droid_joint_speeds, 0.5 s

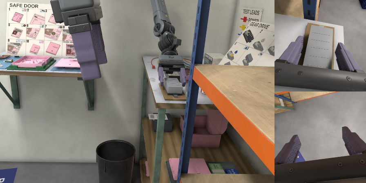R joints 30 80 -43 104 -67 -11 -94, 420 -477 1026, 20 6 -98, 34 -94 1, 94. L joints 52 37 -113 77 9 12 -125, 465 76 842, 30 -77 -56, -93 -36 -1, 74. Torso joints 576. Base. Camera 625 -873 1136, -29 90 -34, 95 32 5

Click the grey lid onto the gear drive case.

[0.00, 0.00, 0.00, 0.00, 0.00, 0.00, 0.00, 0.00, 0.18, 0.22, 0.00, 0.39, -0.13, -0.13, 0.02, 0.22, 0.000, 0.000, 0.000, 0.000]
